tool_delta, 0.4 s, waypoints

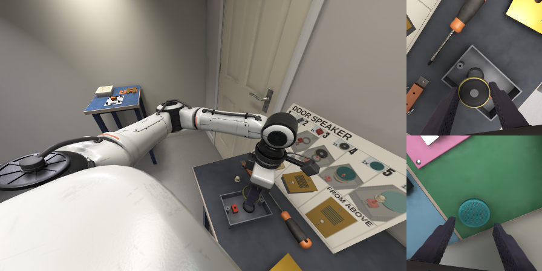R 716 469 -364, 25 97 -8, 31 0 95, 69. L 160 428 232, -1 100 0, -45 0 -89, 55. Base. Camera 517, 0 62 78, 100 0 0

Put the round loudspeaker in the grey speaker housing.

R500500499499500499500 L509505516500501500497 B500500500
